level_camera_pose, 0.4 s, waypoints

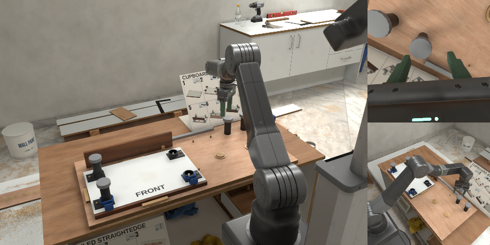R 181 699 1398, 0 100 0, -50 0 -86, 66. Base. Camera 1671, -2 48 88, 100 3 0
R545675599500600500450500414066 B500500500

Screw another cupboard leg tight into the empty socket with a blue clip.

R549679603500600501454501411066
